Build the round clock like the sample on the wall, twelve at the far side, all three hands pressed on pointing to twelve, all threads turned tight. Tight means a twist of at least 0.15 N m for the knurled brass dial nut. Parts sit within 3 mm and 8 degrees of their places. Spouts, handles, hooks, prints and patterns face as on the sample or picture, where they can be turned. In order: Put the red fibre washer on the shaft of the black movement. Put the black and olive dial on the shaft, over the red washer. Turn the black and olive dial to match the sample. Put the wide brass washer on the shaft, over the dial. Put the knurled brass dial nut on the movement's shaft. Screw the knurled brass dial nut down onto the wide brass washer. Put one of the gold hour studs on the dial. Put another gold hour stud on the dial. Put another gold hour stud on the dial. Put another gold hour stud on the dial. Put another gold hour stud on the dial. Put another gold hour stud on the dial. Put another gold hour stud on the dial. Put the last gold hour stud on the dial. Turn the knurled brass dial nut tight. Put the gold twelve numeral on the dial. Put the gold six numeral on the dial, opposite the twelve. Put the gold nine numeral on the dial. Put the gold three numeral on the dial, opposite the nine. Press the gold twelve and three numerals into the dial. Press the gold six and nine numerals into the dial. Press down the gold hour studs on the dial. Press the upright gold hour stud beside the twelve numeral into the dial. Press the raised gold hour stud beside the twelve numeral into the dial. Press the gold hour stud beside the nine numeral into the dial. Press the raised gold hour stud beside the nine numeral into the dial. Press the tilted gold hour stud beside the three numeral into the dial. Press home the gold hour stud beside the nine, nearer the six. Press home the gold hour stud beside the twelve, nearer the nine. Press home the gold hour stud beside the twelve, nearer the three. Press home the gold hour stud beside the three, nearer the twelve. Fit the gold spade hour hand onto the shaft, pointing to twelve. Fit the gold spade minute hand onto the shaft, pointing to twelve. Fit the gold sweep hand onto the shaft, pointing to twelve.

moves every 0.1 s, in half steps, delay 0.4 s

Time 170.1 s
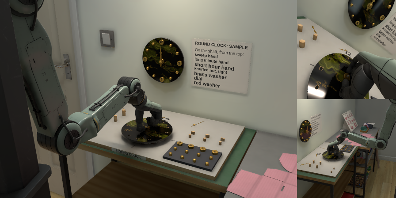C521 R499652553500600499554500584013t522533629i523579631m508552589r486549579e438604455

R500500500500436500500
R499500502499432502500
R499500502499428502500
R499500502499424502500
R499500502499420502500
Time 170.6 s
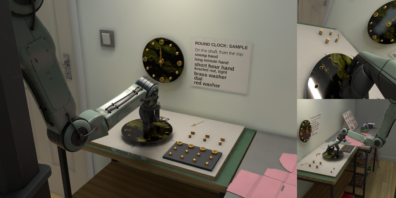C521 R499652553501600500500500600013t522533629i523579631m508552589r486549579e446602459

R500500500500426500500
R498498499500438500500
R498498499497460501500
R500498500497484501500
hold
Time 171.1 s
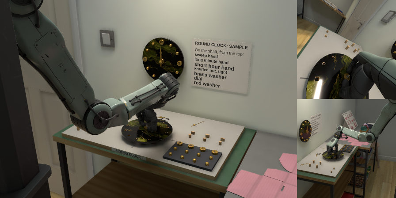C521 R498652554500600501435499576013t522533629i523579631m508552589r486549579e461594472

R498500499
hold
hold
Rt500502500i500497500
Rt500505500i501495500
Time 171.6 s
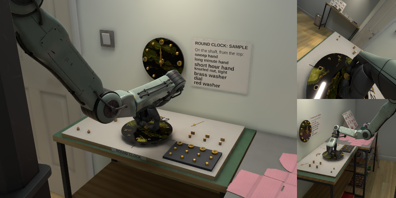C521 R498651554500600500422500563013t522533629i523579631m508552589r486549579e465590477

Ri501495500
Rt500499500i501495500
Rt500500499i500498499
Rt501507496i501493496m500500498r500500498
Rt502515493i502488493m500500496r500500496
Rt502517492i503485492
Rm500500496r500500497
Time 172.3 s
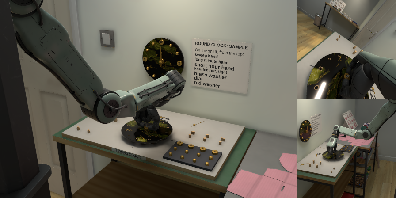C521 R498651554500600500423500563010t522534629i524574631m508552589r486549579e465590477

Rt502517493i503484492m500500496r500500497
Rt501513495i502488494m500500496r500500497
Rt501508497i501492496m500500496r500501497
Rm500500496r500501497
Rm500500496r500501497
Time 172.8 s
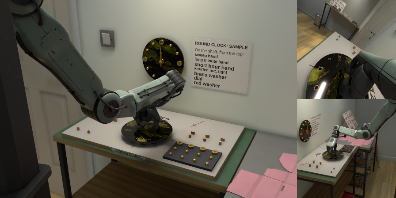C521 R498651554500600500423500563008t522536628i524574630m508552584r486549575e465590477

Rm500500497r500501497
R500502500500506500500
R500502500500516500500m500501498r500501498
R500502500500532500500t501509497i502491496m500502499r500501499
R500502500500548500500t501511496i502489495
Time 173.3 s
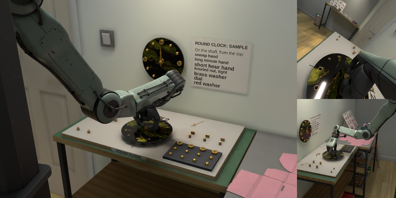C521 R498651554500600500423500563008t522536629i524574631m508552577r486550569e465590477

R501502498500556500500t501513495i502487494
R501502498500558500500t502514494i502486493
R502502501501558498500t502516493i503484492
R503502499501558498500t503517492i503483491
R501502498500558500500
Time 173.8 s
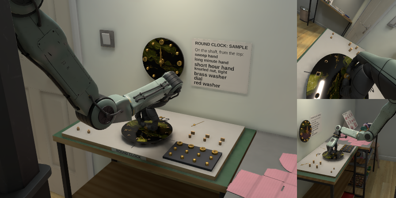C521 R498651554500600500443500582009t522536629i524574631m508554576r486551568e458596470

R501502498500558500500
R501502498501558498500
R501502498501558498500
R501502498501552498500
R500502500500542500500
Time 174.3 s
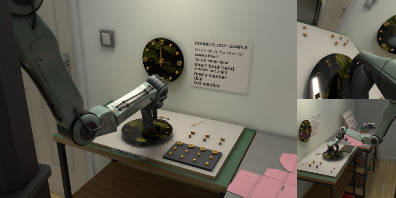C521 R499651553499600500494500600009t521536629i524574631m508554576r486551568e447602460

R500502500500526500500
hold
hold
R501502498500512500500
R501502498500524500500
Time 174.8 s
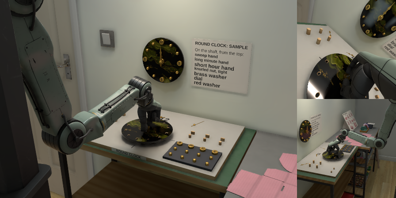C521 R499651553500600500540500592009t521536629i524574631m508554576r486551568e440604455

R499502497500538500500
R499502497500552500500
R499502497498558499500
R499502497498560499500
R499502497500554500500
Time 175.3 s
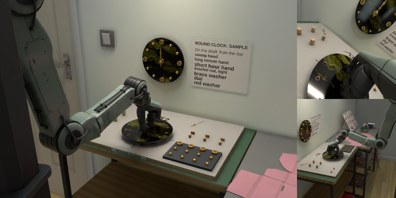C521 R499651553500600500552500586008t521536629i524574631m508554576r486551568e438604454

R499502497500546500500
R499502497500530500500
hold
hold
R499502497497502501500t506517492
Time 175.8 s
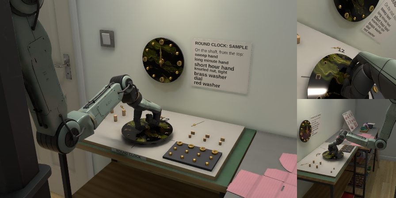C521 R499651553500600501587500549008t520537629i524574631m508554576r486551568e436604458

R499502497497512501500
R499502497500522500500
R497502498500536500500
R497502498500548500500
R498502499500548500500
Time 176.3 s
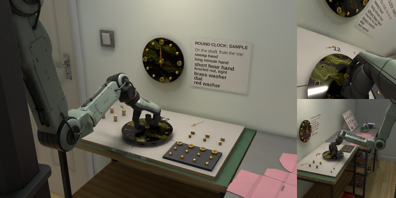C521 R499651553500600500592500539008t520537629i524573631m508554576r486551568e437603459

R498502499499538502500
R497502498499522502500
hold
hold
R500500500500500500500t508517492
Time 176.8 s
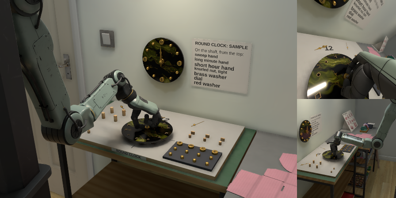C521 R499651553500600501600499504008t519537629i524574631m508554576r486551568e438601467

hold
hold
hold
Rt507515494i503486492
R498500499t503506498i501494497
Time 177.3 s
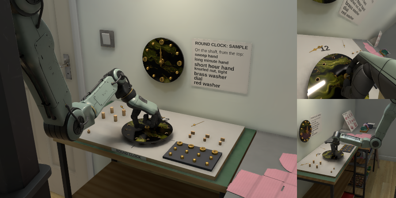C521 R499651553500600500600500499008t519537629i524573631m508554576r486551568e438601468

Rt500499500i500500501
Ri500501500
hold
R500500500t500498500i500501499
Rt500497500i499502500
Rt500496500i499504500
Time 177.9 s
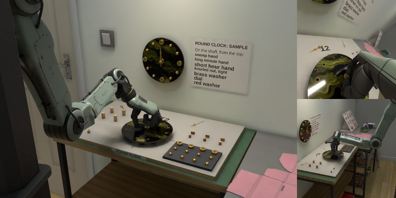C521 R499651553500600501600500499009t520536629i524574631m508554576r486551568e438601468

Rt500498500i499503500
Rt501501500i500503500m500499505r500498505
Rt502502500m500500507r500499506
Rm500500507r500499506
Ri500500499m500500507r500499506
Rt501500500m500499506r500499506
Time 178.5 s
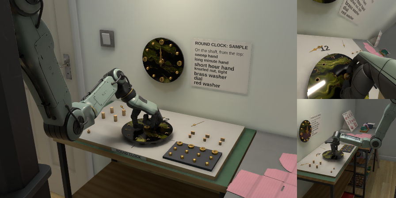C521 R499651553500600500600500498015t520532629i523578631m508554576r486551568e438601468

Rm500499505
Rt501501500i500499500
R498484499t500504500i500496500
R499466497t500502500i500499500
R512464472500496500500t500499500
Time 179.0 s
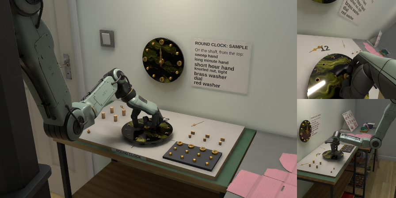C521 R499651553500600500600500498014t522534629i523579630m508553588r486549578e438601468

R527474442497492501500t500502500i500498500
R538486420499488502500t500500499i500498500
R543494411500484500500t500499500i500500501
R544500410500482500500t500499500i500500501
R543502411500484500500t500502500i500498499m500500499r500500499
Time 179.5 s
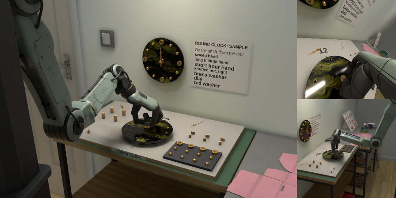C521 R500645548500600500600500501011t522535629i523578630m508553589r486549579e438602463

R542502413499484497500t500500501i500499499m500500501r500499501
R542500413499484497500t501500500
R539502421500486500500t500502499i500498499m500500499r500500499
R534506434500488500500t500503498i500496499m500499496r500500496
R521514457498492499500t500503499
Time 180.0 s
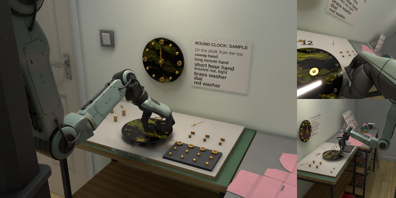C521 R512644524499600500599501516009t522536628i524576630m508553589r486549579e433605446

R509520480498496499500t500498501i500501501m500500502r500500502
R503516495t500499501m500500503
hold
hold
hold
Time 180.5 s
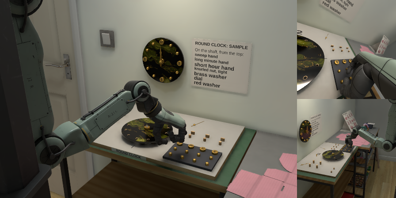C521 R520646507499600500596501527004t522539627i524572629m508552586r486548576e429606440

R500508500
R500518500
R498524499
R500524500
R500520500
